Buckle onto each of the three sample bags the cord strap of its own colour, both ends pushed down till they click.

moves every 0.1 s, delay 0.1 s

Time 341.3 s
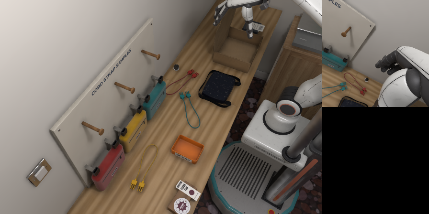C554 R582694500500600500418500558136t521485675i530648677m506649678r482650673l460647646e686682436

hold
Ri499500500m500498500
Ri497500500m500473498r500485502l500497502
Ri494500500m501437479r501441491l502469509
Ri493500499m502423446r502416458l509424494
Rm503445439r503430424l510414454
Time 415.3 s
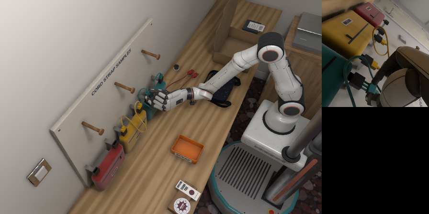C554 R488783478411500546454498411010t522545676i522588678m510564589r486561579l469560572e614691465

hold
hold
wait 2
R502499501
hold
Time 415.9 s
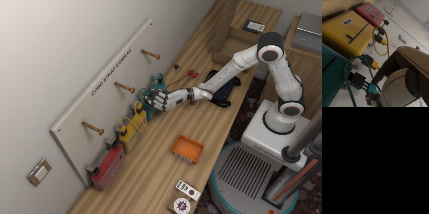C554 R488783478411500546454498411010t522545676i522588678m510564589r486561579l469560572e614691465

hold
R502500501t501513496i502487496m499500501
R502502501t502523493i503478493m499500502r500500501l501499501
R502505502t502527491i504473490m500500501
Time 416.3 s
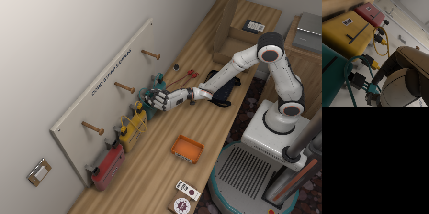C554 R488783479411500546454498411010t522545676i522588678m509564589r486561579l469560572e614691465

R502508503t503527491i505472490l501500500
R502511504r500500499
R503513504i505471489
R503509504m500500499
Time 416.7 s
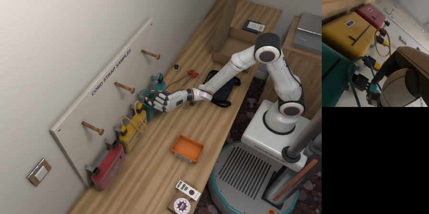C554 R488786479411499546455497411008t520547676i522589678m510564590r486561580l469559573e612692466

hold
R503507504500501498500
hold
R503506503t505519494i504478493
R502502501t501506498i501492498
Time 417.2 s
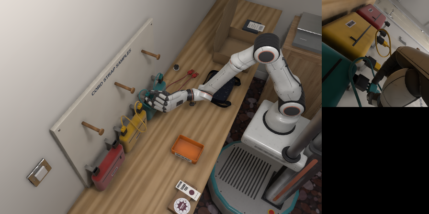C554 R488786479411499545455498411008t519547676i522589678m510564589r486561580l469559572e611693466

R501498500t500499500i500501500
R501496500t500499500i500501500
R501494500t500498500i500501500
R500490501i500501500
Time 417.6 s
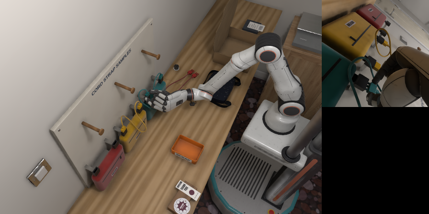C554 R488785479411501546454498411011t520546676i521592678m510564589r486561580l469559572e612692465

R498487501501501500500
R499490501t500499500
Rt500498500m500500502r500499501l500499501
Rt501497501m500499507r500500505l501497504
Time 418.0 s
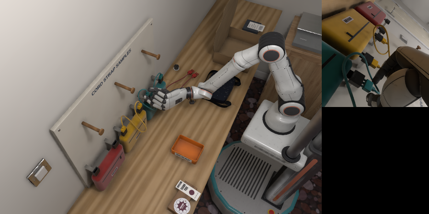C554 R487782479412500547453499412013t519544676i521592678m510564589r486561580l469559572e615690464

Rm500499506r500498505l501497508
Rt502501501i500496500m499499514r500497513l501497511
R500495501t501505500i500494500
R499492501t501505500
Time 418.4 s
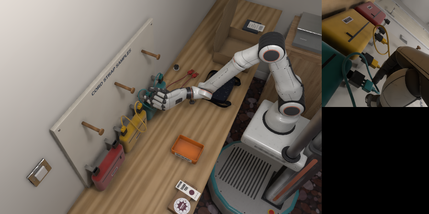C554 R487782479412500547453499412013t521542677i522591678m509562600r486557590l470555582e615690464

R500492501t500505500i500494500
R501495501t500504500i501494500m500500501
Rt500504500i501494500
Rt500504500i501493500
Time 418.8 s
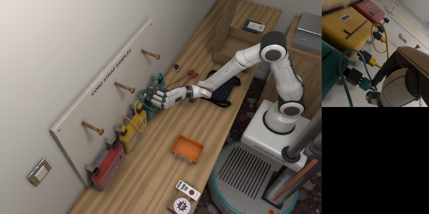C554 R486779479412500547453499412003t521549677i522583679m509562605r486557594l470555585e616689464

R501500500t500504500i501494500
Rt500504500i500499499
R502501501t500505500i500500499
R502502501t501512496i502485495m500500498r500501498l500501498
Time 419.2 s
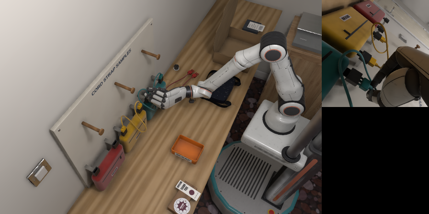C554 R486779479412500547453499412000t521552677i523581679m509562605r486557594l470555585e616689464

R502505501t503523491i505471490m500499495r500500496l501500496
R502508502t505533485i507461483r500500496l501501496
R503512504m500500495r500500496l501501496
R504515505m500500495r500500496l501501496
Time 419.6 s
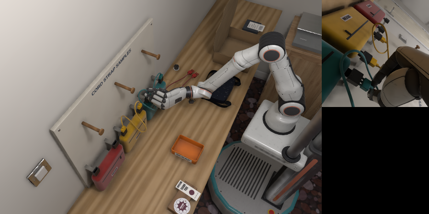C554 R486780479411499547453499411000t519554676i524579679m509561601r486557590l470556581e615690464

R505517505500501498500r500500496
R504517506m500500496r500501496l500501497
R505519507i507461482m500500496r499501496l500501497
R506521508
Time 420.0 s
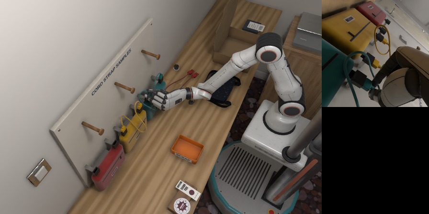C554 R486783479411498546454499411000t517556675i522581679m509562595r486558585l470557577e613692465

R506521508t508531487m500500496r499501496l500501497
hold
Rm500501497l500501498
Rm500502498r500502498
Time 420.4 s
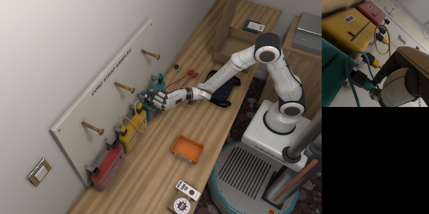C554 R487783480411497546454498411000t517558675i522582680m509562591r486558581l469559573e611693466

R505519507
R503513504
R502506502
R501501500
R501497499
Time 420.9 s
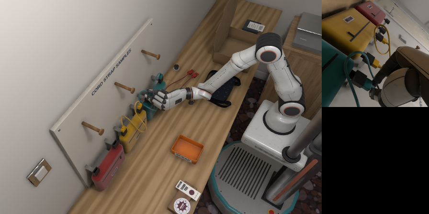C554 R486783480411499546454498411000t517558675i522582680m509564590r486560580l469559573e613692465

R501497500
R501497501
hold
hold
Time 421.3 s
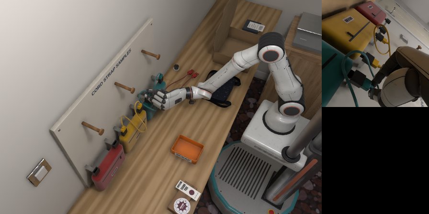C554 R486782479412501547453499412000t519557675i523580680m509564590r486560580l469559573e615690464

Rr500501500
R504497499t505520492i504473489m500499503r500500502l501499502
R513496494500499500500t503498498i500497496m500495506r500498509l502496504
R525495490500498499500t502483501i498514499m500498513r500498507l501497510
R543495486500495497500t501480501i498518499m500500511r500498510
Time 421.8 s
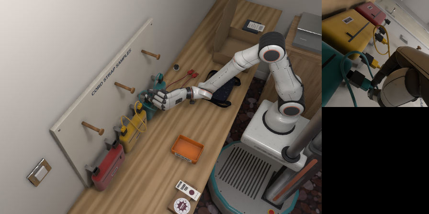C554 R488781478412501547453499412000t521556675i524579679m509562593r486559583l470557575e616689464

R554496487500491495500m500501507r500499507l500500506
R555501503499488493500t500493501i499506500m500500503r500499504
R550505522500487491500m500500502r500500502l500500502
R540508537500487489500
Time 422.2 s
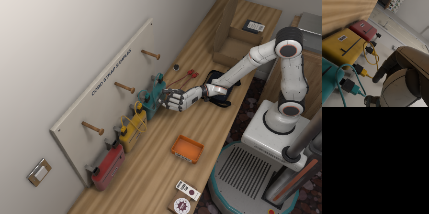C554 R508780474407507536465502407021t522536676i522596678m509561604r486557593l470555584e631682464

R531508544501488488500t500501500
R525509549502488487500
R523509551502488485500
R522509553502487483500
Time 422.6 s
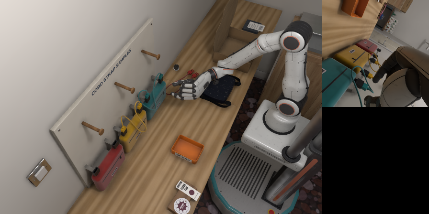C554 R523785491404522516485508401021t522537677i522597678m509561605r486557594l469555585e638682472

R522509552503486482500
R522509552504486480500
R522508551504486480500
R520507549505486480500
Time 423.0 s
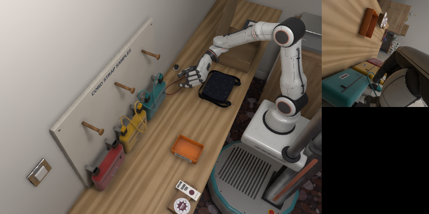C554 R532790512411545497510513401021t522537677i522597678m509561605r486557594l469555585e635686484

R519508548505487480500
R519510547506488480500
R519513546507487479500
R517518543506487480500
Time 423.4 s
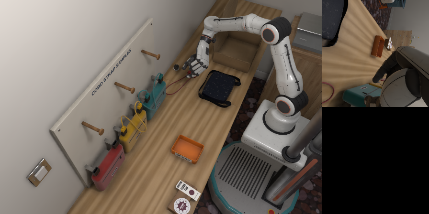C554 R542795532429569483535513407021t522537677i522597678m509561605r486557594l469555585e627696497

R515524541506488480500
R515533538506489481500
R514540534506489482500
R513543529504491484500
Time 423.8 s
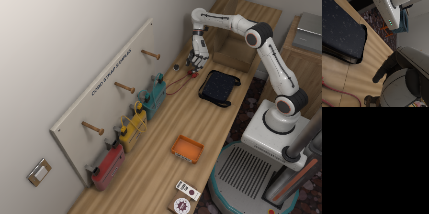C554 R550806550456587478556507417021t522537677i522596678m509561605r486557594l469555585e616714510

R510538522503494489500
R507531516502497494500
R504522512
R503512508501500499500
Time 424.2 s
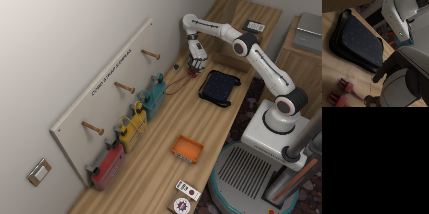C554 R555823560474594477565499424021t522537677i522596678m509561605r486557594l469555585e609735518

hold
hold
hold
hold
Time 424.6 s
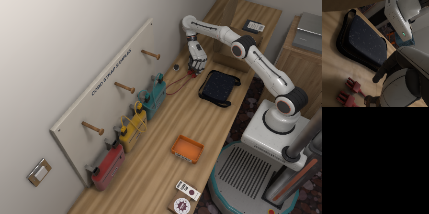C554 R556826563475594477565499424021t522537677i522596678m509561605r486557594l469555585e608739520

R500500499
R499500498
hold
hold
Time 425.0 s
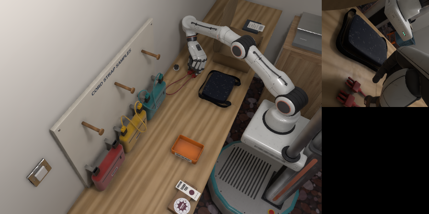C554 R555826562475594477565499424021t522537677i522596678m509561605r486557594l469555585e608739520

R503501499
R511510501500498501500
R518518503500497501500
R514517502
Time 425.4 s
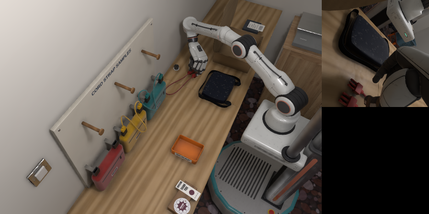C554 R558829563475594477566499425021t522537677i522596678m509561605r486557594l469555585e608738520

R505511500
R501508499501500500500
R500508499
R499507501
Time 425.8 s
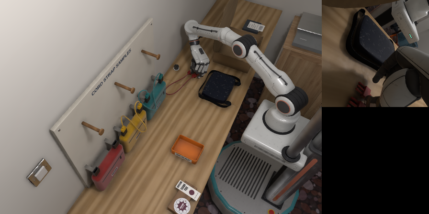C554 R561835563474594477567500426021t522537677i522596678m509561605r486557594l469555585e609739521

R497506503t500499500
R496507504
R497507503t500498500
R499504501
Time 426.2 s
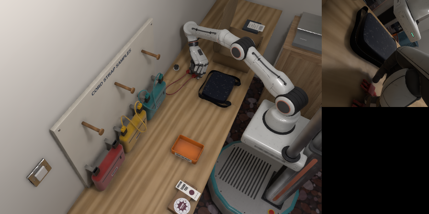C554 R559838565475594477567500426020t521538676i521597678m509562605r486557594l469555585e608743522

hold
hold
R499502500t500504500i500495500
R499501500
Ri501494500
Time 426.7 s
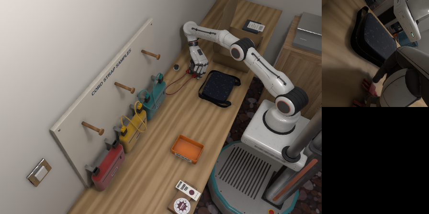C554 R559838565475594477567499426021t521538676i521598678m509562605r486557594l469555585e608745522

Rt500504500i501492499
hold
Rt500503500i501492499
Rt501503500
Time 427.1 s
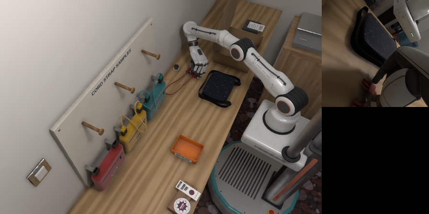C554 R559838565475594476567499426014t521543676i521594678m509562605r486557594l469555585e608745522

Ri501494500
Rt500503500i501493500
Rt500503500
Rt500501500i501495499
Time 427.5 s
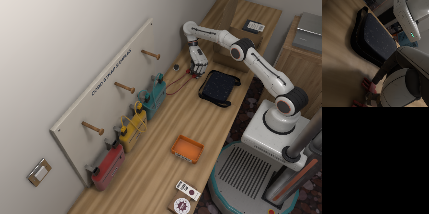C554 R559838565475594476567499426010t521545676i521592679m509562605r486557594l469555585e608745522

Rt501505498i502490497m500500498r500500498l501500498
R500500499t501510497i502486496m500499495r500500496l501501496
R501489499t501511497i502485496r500500496
R502474499501500501500t501512497m500500495r500500496l501501496
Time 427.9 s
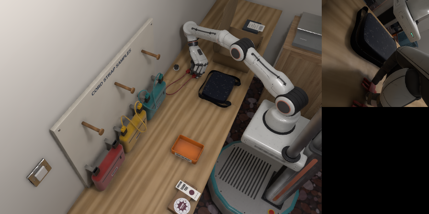C554 R559838565475594476567499426009t522546676i522589678m509562603r486557592l470556583e608745522

R503455500501501503500t501511497i502489497m500500495r500500496l501501496
R503442500501503506500t501510497i502490497r500500496
R504438501501504508500t501511497i502489497m500500496r500501496l500501497
R504439502500505509500t501513496i501488496m500500496r500501496l500501497
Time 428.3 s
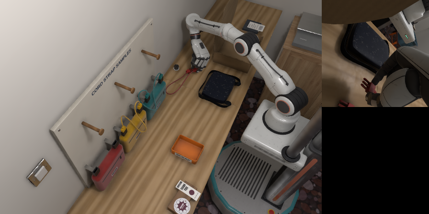C554 R559821565470593479565504424008t522545676i522589678m510561597r486557587l470557578e612731519

R504439503500506510500t501513497m500500496r499501496l500501497
R505439504500506511500m500500496r499501496l500501497
R506440504500506512500t501512497m500501497l500501497
R506440504500507514500
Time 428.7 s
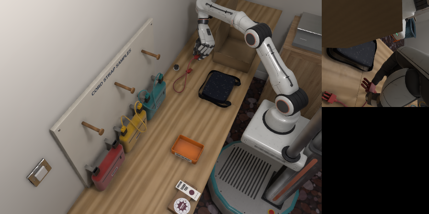C554 R560794567455588483557514419008t522546676i522589678m510561592r486558582l470559574e621716515

R506440503501508515500m499502498r500502499
R506441503501508515500
R505441503501508515500
R505441503502508515500r499502499
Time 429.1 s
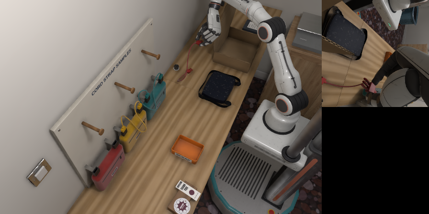C554 R561768570436576491543527414009t522546676i522589678m509564589r486560580l469559572e631703509

R504441503502508516500
R504441502502508516500
R504443500502508516500
R503441497503508517500
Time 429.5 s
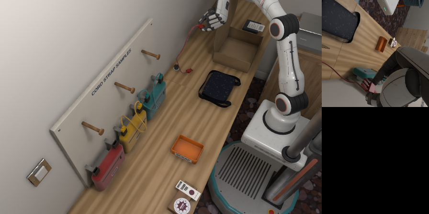C554 R562741572420560503524537410009t522546676i522589678m509564589r485561579l469559572e640694502

R502443491503508517500
R499443485502507517500
R494450476501505516500
R489456467500504515500
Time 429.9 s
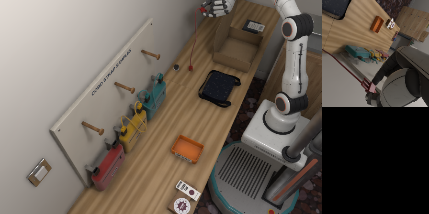C554 R561715570409538515503543410009t522546676i522589678m509564589r485561579l469559572e648686490

R484466456499502514500
R481476448498500513500
R479487445496499513500
R479495444496498512500
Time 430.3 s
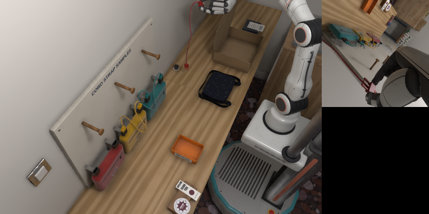C554 R554699552404518519490541409009t522546676i522589678m509564589r485561579l469559572e654679471

R479501443496497511500
R480503443496497510500
R480504442496497511500
R479504441496497511500
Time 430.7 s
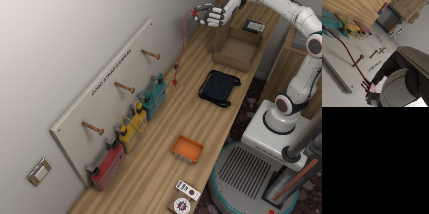C554 R545697528402502518484534407009t522546676i522589678m509564589r485561579l469559572e660677454

R479505442496497511500
R479504442497497511500
R479504441497497511500t502513496i502488497
R479503442496497510500
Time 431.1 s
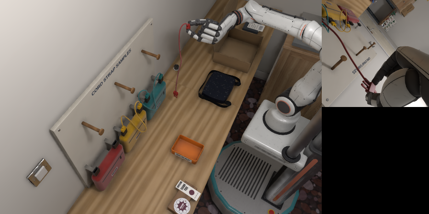C554 R536697503402486516481525405009t522546676i522589678m509564589r485561579l469559572e669678442

R479503442496497510500
R480503442496497510500
R480503442496497508500
R479502440496496508500
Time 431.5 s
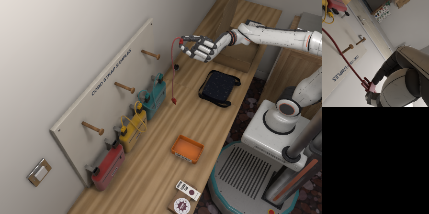C554 R527698478405473516479517404009t522546676i522589678m509564589r485561579l469559572e678679441

R480501442497497507500
R479502442497497506500
R479501441497497505500
R479501440497497505500
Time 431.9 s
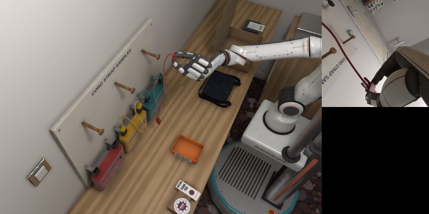C554 R518698453408464517479509403009t522546676i522589678m509564589r485561579l469559572e680679448

R480500442498498504500
R479500441498499503500
R479499441498499502500
R478498439498499502500
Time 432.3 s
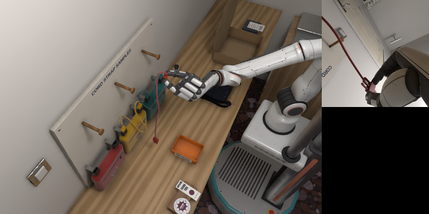C554 R509698428410460519478503402009t522546676i522589678m509564589r485561579l469559572e671677454

R479499441498500502500
R480500441498500502500
R482503440498500501500
R482508440498501501500
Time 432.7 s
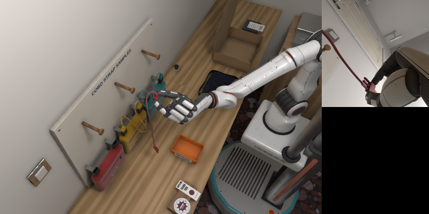C554 R500698403412458523476499403009t522546676i522589678m509564589r485561579l469559572e656677451

R484518443499502500500
R485528449500503499500
R485540460500503498500
R485549473500504497500
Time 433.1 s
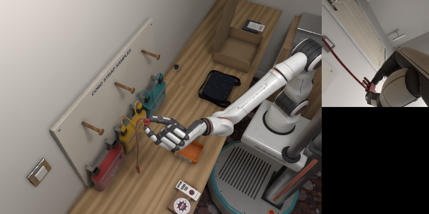C554 R493706379413460528471497404009t522546676i522589678m509564589r485561579l469559572e640680440

R484554488501506497500
R483556501501507496500
R481553513501506497500t501510497i501489497
R479551521500505498500t501509498i501490498
